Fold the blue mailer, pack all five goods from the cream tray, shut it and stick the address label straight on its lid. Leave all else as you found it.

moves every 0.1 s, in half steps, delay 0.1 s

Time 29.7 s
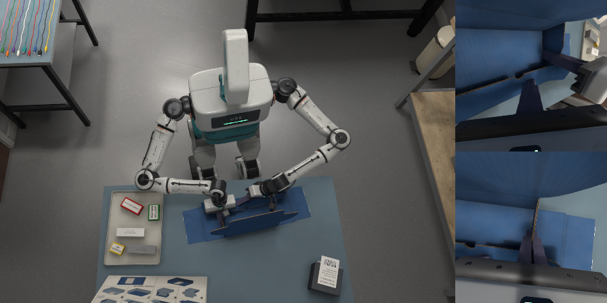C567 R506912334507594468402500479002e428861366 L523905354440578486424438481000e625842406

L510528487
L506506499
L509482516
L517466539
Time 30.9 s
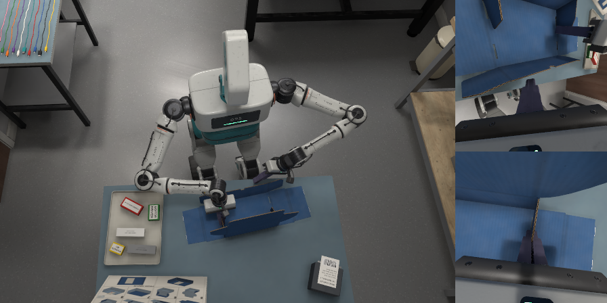C567 R506912334507594468402500479002e427861366 L544901381443581485422441480000e644837434

L557550521507500471500
L534532509507500480500
hold
L502502499
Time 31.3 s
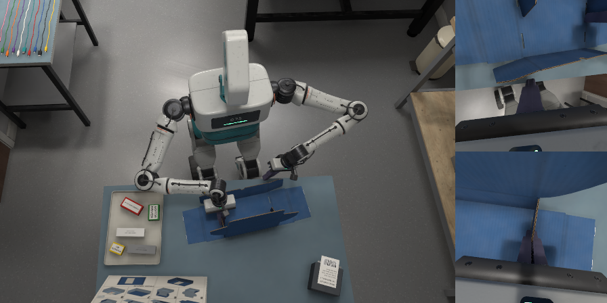C567 R506912334507594468402500479002e427861366 L555909387457589488413455478000e645837437

L500502500
L497498497499500503500
L476476489497502514500
R498520505 L454456478494504527500
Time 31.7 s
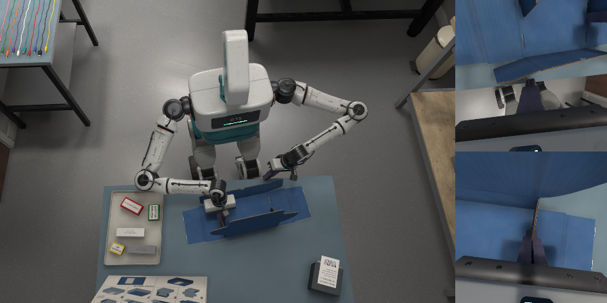C567 R506912334507594468402500479002e428861366 L555909387457589489413455478000e645837437

L435458471493504525500e492496475
L424470469496502517500
L412484468498500510500
L406494468500500504500
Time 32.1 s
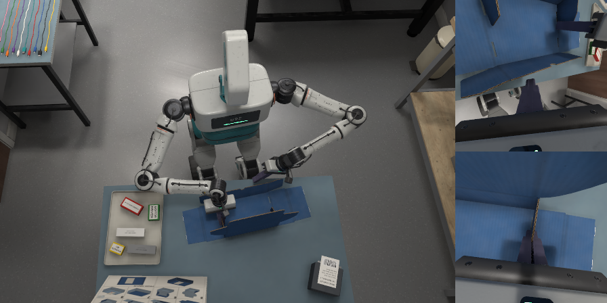C567 R506912334507594468402500479002e428861366 L540900380442581486422441482000e643837431

L405498467
L414498463e438494416
L451492451
L491488439
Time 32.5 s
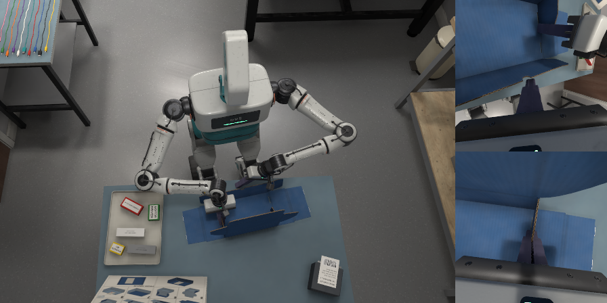C567 R506912334507594468402500479002e428861366 L522900374441580487422440482000e630837411

L513496434
L516510436
L516520445
L515528454
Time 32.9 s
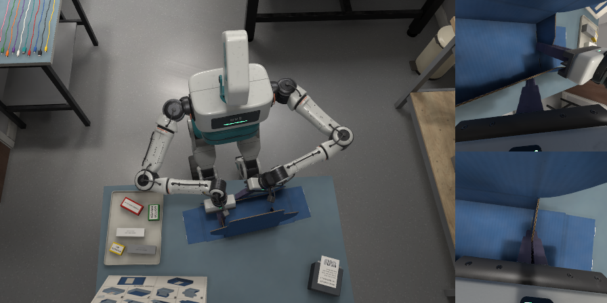C567 R506912334507594468402500479002e428861366 L523899359441580487422440482000e626838407

L512530467
L509528476
L508528483
L508532483e497508499
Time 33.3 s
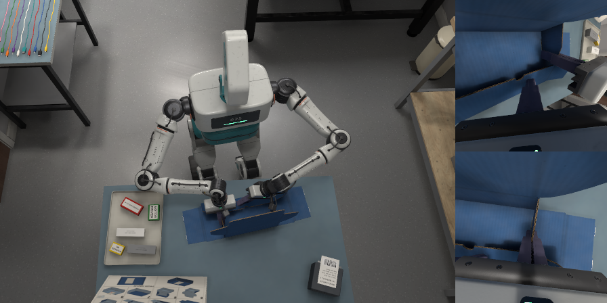C567 R506912334507594468402500479002e428861366 L524904354440579487423439482000e625842406

L509538481e494508496
L511544480e494512496
L510542483
hold
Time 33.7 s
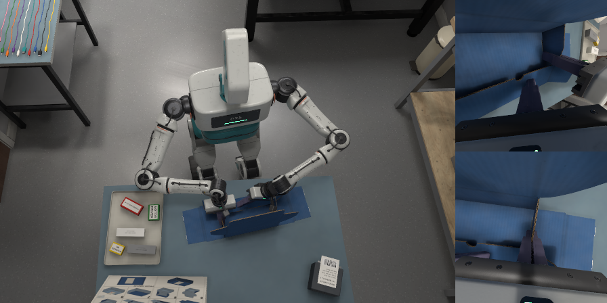C567 R506912334507594468402500479002e428861366 L524906353439578487424437483000e625843406

hold
L508530488
L507504501
L508474518
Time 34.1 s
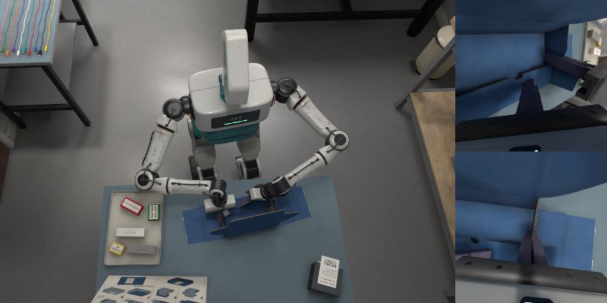C567 R506912334507594468402500479002e428861366 L524908352439579487423438483000e624844405

L517460540
L527458558
L543472569
L558486575e558484575
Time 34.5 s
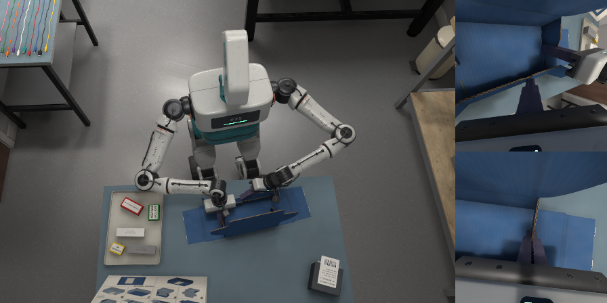C567 R506912334507594468402500479002e428861366 L528899362441579486423439482000e630839410

L567500576e556488585
L570510572
L571524563504502494500
L568534552504502485500
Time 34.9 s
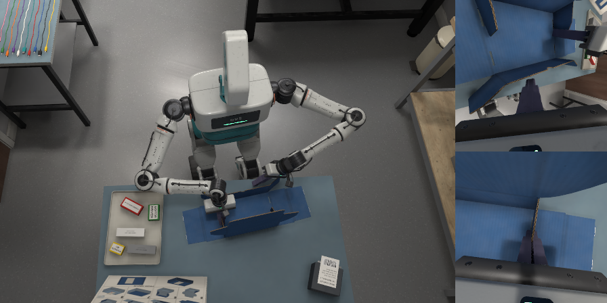C567 R506912334507594468402500479002e428861366 L541899376441580485422439482000e642837429

L563546536507500475500
L558552523507500471500
L537534510505500481500
hold
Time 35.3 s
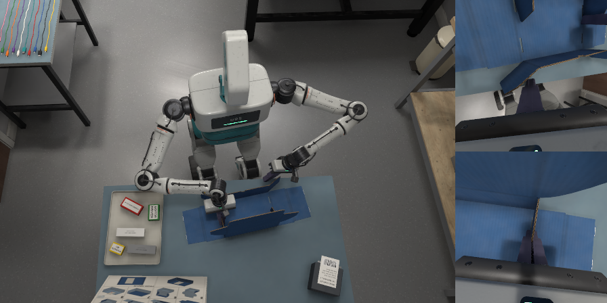C567 R506912334507594468402500479002e428861366 L556909385456589489413455480000e645838437

hold
L499500498502500499500
hold
hold
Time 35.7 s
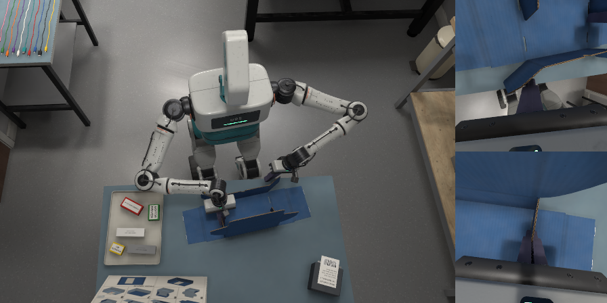C567 R506912334507594468402500479002e428861366 L557909385457590490413456479000e645837437

L526506495
L550510490
L554506483
L547500478
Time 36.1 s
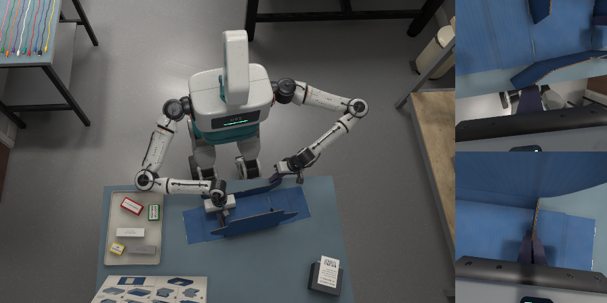C567 R506912334507594468402500479002e428861366 L564910384457590490413456479000e646838441

L537498473
L526498469e499492494
L519496468
L514496468
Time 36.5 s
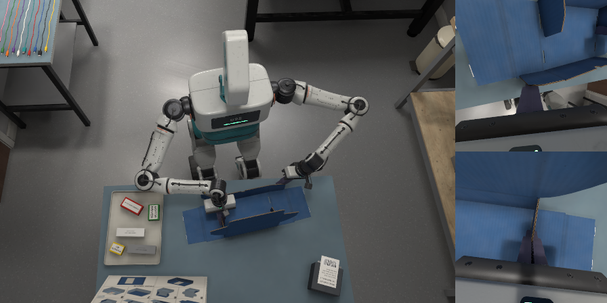C567 R506912334507594468402500479002e428861366 L571910378457590490413456480000e647837443

L508496464
L504496459
L492492451
L480488443
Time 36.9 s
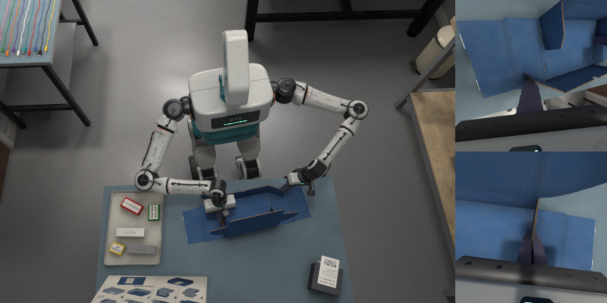C567 R506912334507594468402500479002e428861366 L573908370457590490413456479000e645837438

L464484441
L448484450e471488436
L432490468
L425498488
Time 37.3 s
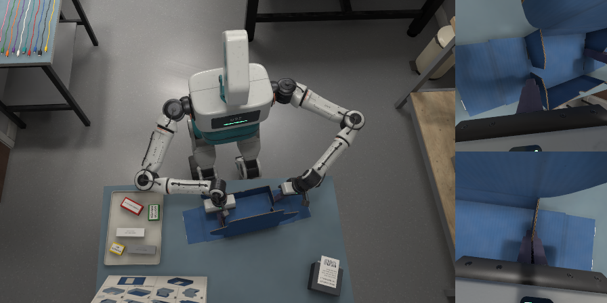C567 R506912334507594468402500479002e427861366 L565906359457590491413456479000e640836425

L426508514
L435512530
L462510523
L492504506
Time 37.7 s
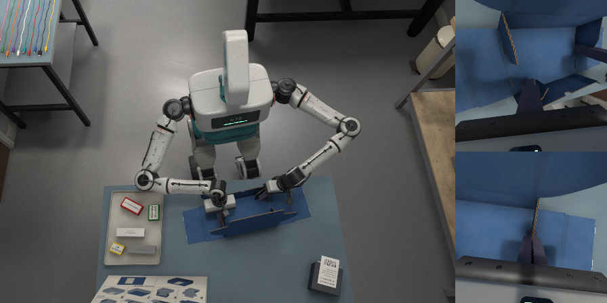C567 R506912334507594468402500479002e428861366 L549906362458590490412456480000e635836417

L528506484
L558510469
L575510477
L577508497e528502545
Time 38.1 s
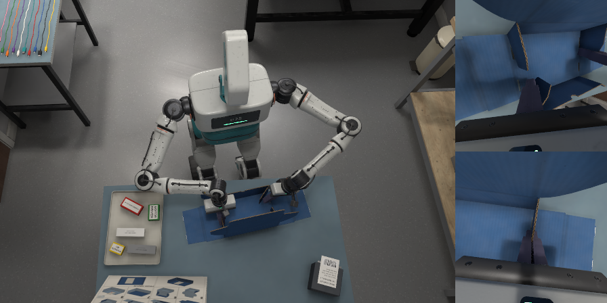C567 R506912334507594468402500479002e428861366 L557908358457590490413456479000e636837418

L575502518499500503500e530498555
L568492527498500505500e532498565
L564478518496500517500e530504570
L564466501494500527500e525508568
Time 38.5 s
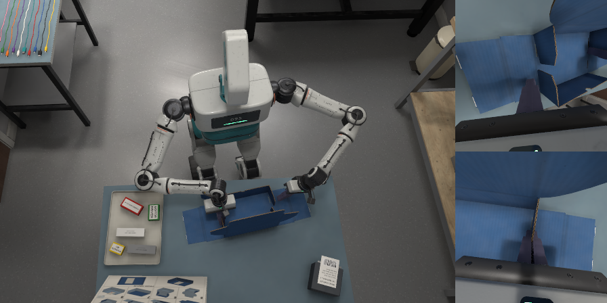C567 R506912334507594468402500479002e428861366 L571907362455589489414454480000e643837431

L569464494495500528500
L576468496497500528500
L585470496495500524500
L591472498494500522500
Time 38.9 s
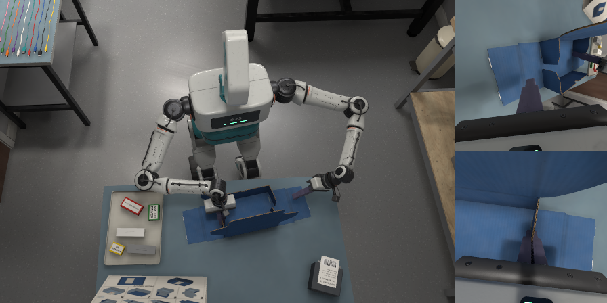C567 R506912334507594468402500479002e428861366 L587900362438577485425436482000e647839444

L591472498495502519500
L585474496496500517500
L551486498498500512500
L515498500
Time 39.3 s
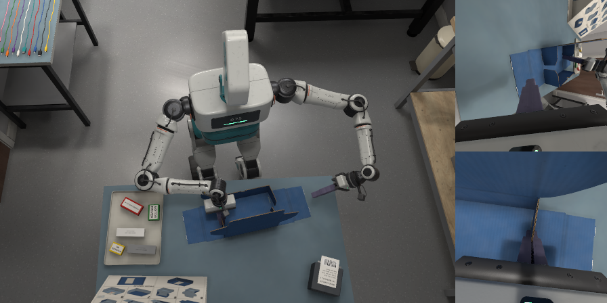C567 R506912334507594468402500479002e428861366 L607893362426565482436424485000e647840447

hold
hold
R498512505507498495500
R498504505507498491500 L499504498
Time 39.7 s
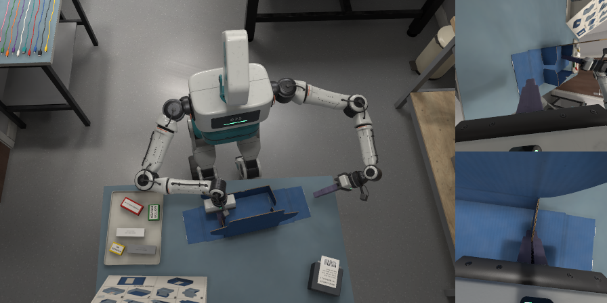C567 R506912334507594468402501479002e428861366 L609893362425564483438423485000e647841447

R498500505507498486500 L498516496
R499496503508500483500 L497528497
R502494499506500484500 L495534498e499504492
R501494497502500488500 L492534497e499500492
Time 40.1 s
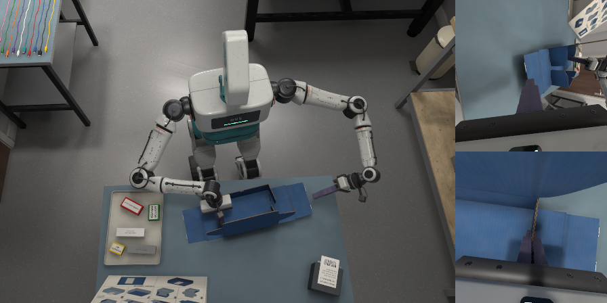C567 R505912334517595473403511478002e422862368 L608897361425564483438423485000e647842446

L478530494e498502496
L464526492e498506494
R502500499501500497500 L459526491e497508493
L459522491
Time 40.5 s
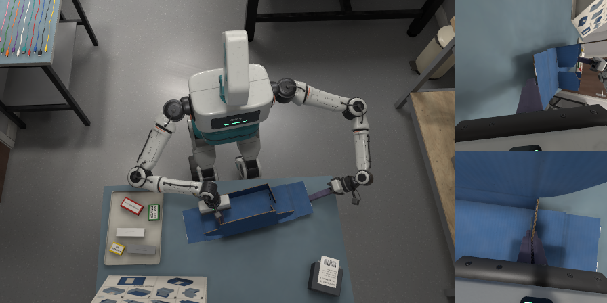C567 R505911334520594473403514478002e420862369 L602903360425564483438423485000e647842445

R500504500498500501500 L461504491
R500506500498500505500 L465482489499500498514
R500508500498500510500 L465472484497496497500
R504508500498498510500 L464472476492490492540
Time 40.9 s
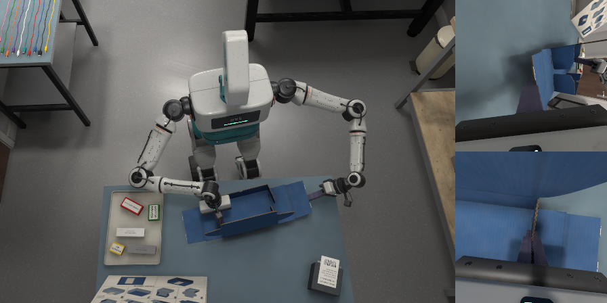C567 R505912334516595472403510480002e421862369 L594903357426565482437424485001e646843443

R506510504498496510500 L470470470488484488540
R509516507499494507500 L471460458484480483540
R509518507502494504500 L467450453482478479523
R505520507503496503500 L458444453481478480500
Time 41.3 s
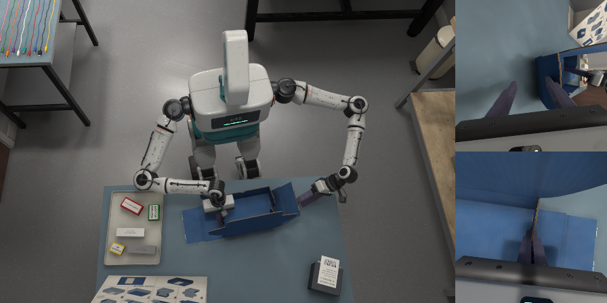C567 R505912333508594468402501480002e426862366 L589896352434569470432429484072e647840445

L447454453482480484500
L438472457485484489500
L436498462487486495500e489486463
L439520470486488497496
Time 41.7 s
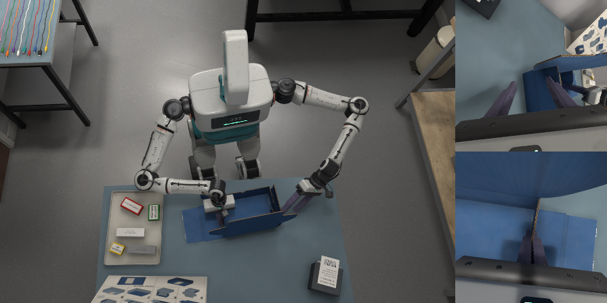C567 R505912333507594468402500480002e427862366 L576886341451571451425436483075e646835441

R502520506504496500500 L449532476486488497500
L458538483489488496488
L473534488492490486500
L488530492493492475493
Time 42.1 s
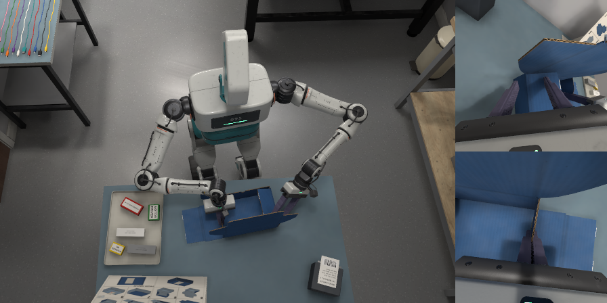C567 R505912333506594468402500480002e427861366 L565892336458568439424437482063e643835433

L498522494493492468500
L504518494493492464494
L507518495494492461500
L507522497494492461496
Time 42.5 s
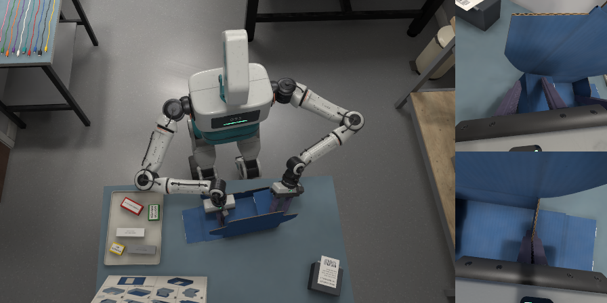C567 R505912333506594468402500480002e427862366 L564896335479571433412456481051e639837424

L507524497491492463500e465500448
L507522497489492463496
L506522499489494463500
L506522499487496464496
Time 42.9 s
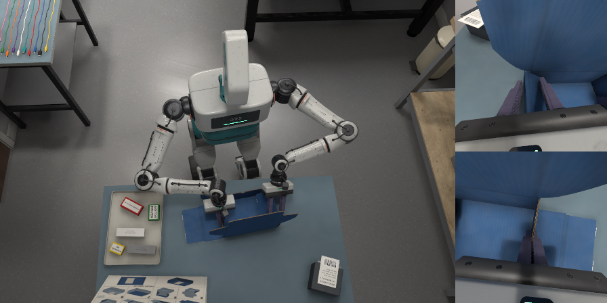C567 R505912333506594468402500480002e427862366 L564899335502567426405479479044e632837413

L509524501483496466500
L511524500482496468490
L513520501489496479500
R502520506 L515516500499498492489
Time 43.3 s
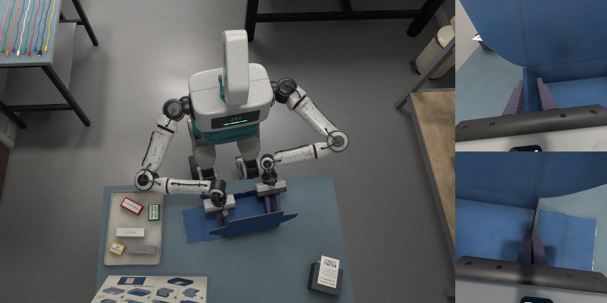C567 R505912333506594468402500480002e427862366 L564903335517555418402498478030e624843405

L519514498
L519514498503498497500
L519514498503496497490
L519514498503496497490
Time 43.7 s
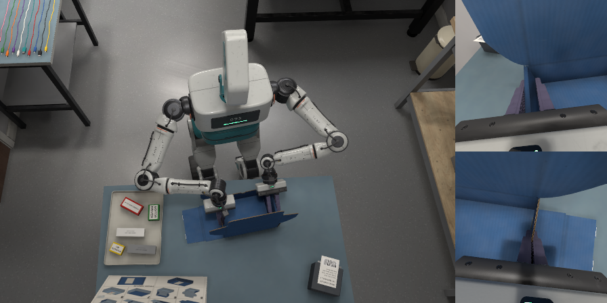C567 R505912334506594468402500480002e428862366 L565903336516553417402498479022e624844405

L519516498505496496490
L516516497506496493490
L516516497506496493490e492494492
hold
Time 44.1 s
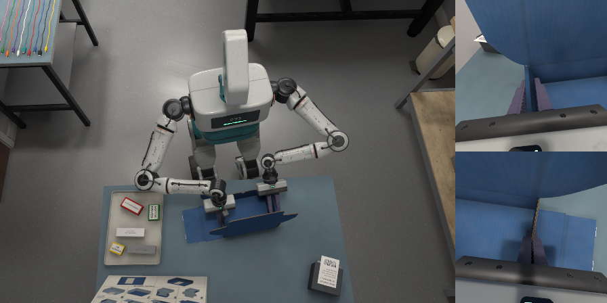C567 R505912334506594468402500480002e428862366 L566903336516553417402497479020e625844406

hold
hold
L516516497506496493510
hold
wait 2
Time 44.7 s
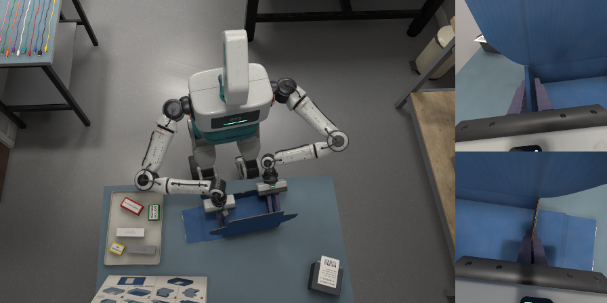C567 R505912334506594468402500480002e428862366 L566903336516553417402497479019e625843405

hold
L510506498503496497500
L510504498503496492500
L510500498504498485500
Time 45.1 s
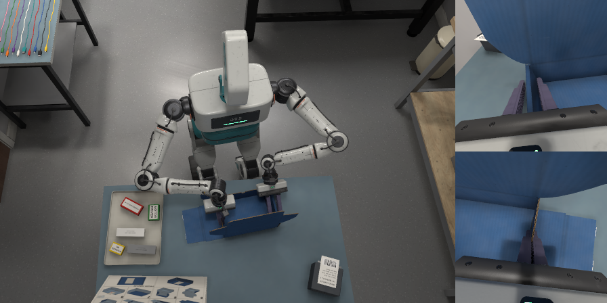C567 R505912334506594468402500480002e428862366 L566905336518554418402499478030e624843405

L508500499504498485500
hold
L509500496
hold
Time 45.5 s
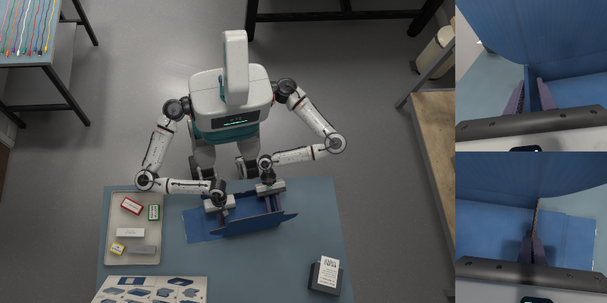C567 R505912334507594468402500479002e428862366 L566904336522554419403506478030e622843403

L509500496501498497470
hold
hold
hold
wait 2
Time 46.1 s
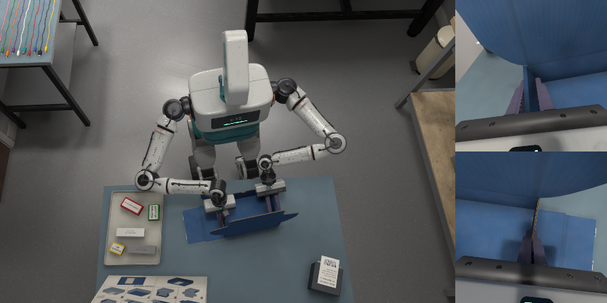C567 R505912334507595468402500479002e428862366 L566904336520554418402505479019e622842403

L505506496500496500500
L505506496498496516500
L505504496497496519500
L506504498498498512500
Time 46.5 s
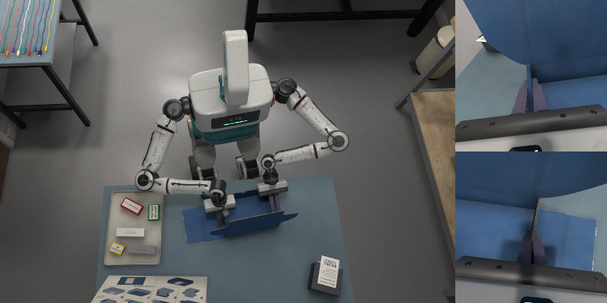C567 R505912334507595468402500479002e428862366 L567904336517554418402498478009e625843406

L504504498500500504500
L503508497503500497500e496496495
L503508497504500494500e492496492
Le496496495
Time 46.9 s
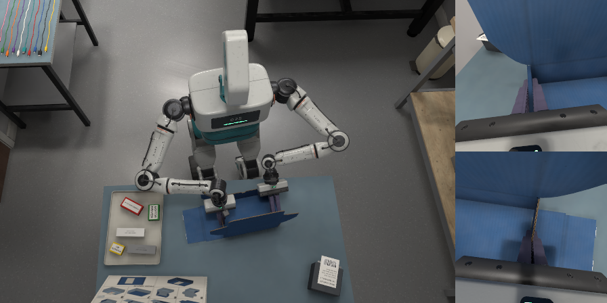C567 R505912334507594468402500479002e428862366 L567904336518554418403498478009e625843406

L503508497502498499500
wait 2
L503508497502498499509
hold
L503512497
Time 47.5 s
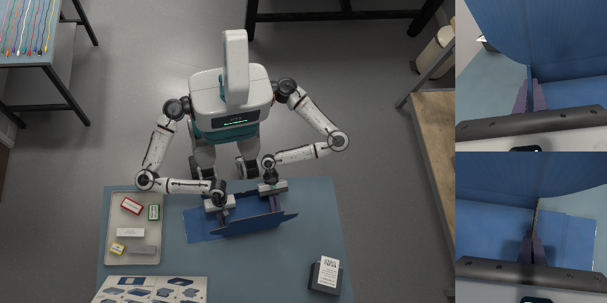C567 R505912334507594468402500479002e428862366 L567904336518554418402500478009e624843405

L503520497
L503526497
L502528499
L502526499
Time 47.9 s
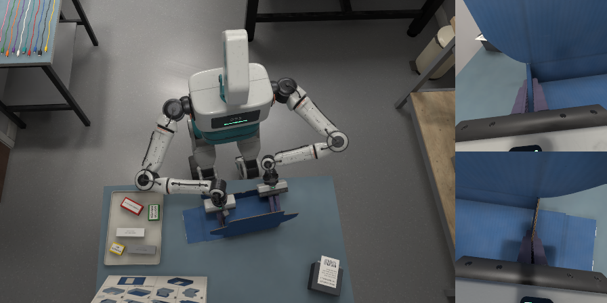C567 R505912334507594468402500479002e428862366 L567906335518554418402500478010e624844405

L502528499
L504528498
L503524497
L503522497495498498514
